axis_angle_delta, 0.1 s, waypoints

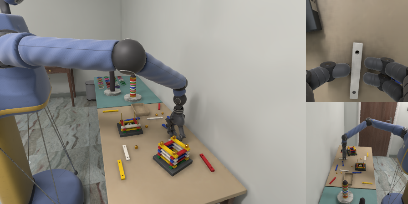R 871 -406 17, 0 0 -100, -7 100 0, 23, tips 0 -23 158, 15 22 160, -15 22 160. Base. Camera 355 -1170 644, 38 84 -40, 92 -39 5

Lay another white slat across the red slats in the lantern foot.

position: 0.0 0.0 -1.0; rotation: -0.13 -0.35 0.93 0.9; thumb: 0.0 0.0 0.0; index: 0.0 0.0 0.0; middle: 0.0 -0.1 0.0
base: 0.0 0.0 -0.1
